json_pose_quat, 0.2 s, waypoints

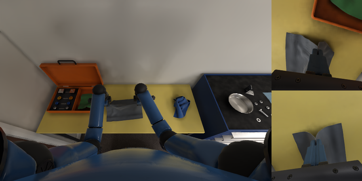R 487 -31 89, 4 0 -100, -100 -3 -4, 3. L 479 220 89, 5 0 -100, 100 9 5, 2. Base. Head 0 57. Camera 100 0 887, 54 0 -84, 0 -100 0
{"right": {"position": [0.487, -0.031, 0.089], "rotation": [0.015, -0.716, 0.698, -0.015], "gripper": 0.003}, "left": {"position": [0.479, 0.220, 0.089], "rotation": [0.019, 0.676, 0.737, 0.014], "gripper": 0.002}, "base": [0.000, 0.000, 0.000], "head": [0.000, 1.001]}

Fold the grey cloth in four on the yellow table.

{"right": {"position": [0.501, -0.031, 0.116], "rotation": [0.030, -0.713, 0.700, -0.031], "gripper": 0.006}, "left": {"position": [0.494, 0.221, 0.116], "rotation": [0.032, 0.685, 0.727, 0.032], "gripper": 0.000}}
